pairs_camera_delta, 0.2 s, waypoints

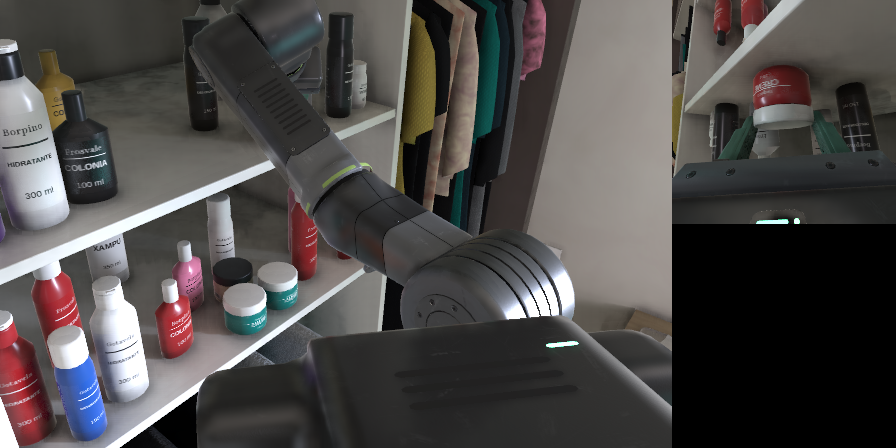R -90 -181 816, -14 14 98, -99 6 -15, 65. Camera 1796, 3 -87 -50

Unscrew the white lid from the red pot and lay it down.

position x=-1 y=+6 z=+6 rotation rx=-1.0 ry=-17.2 rz=-10.5 grip=-10
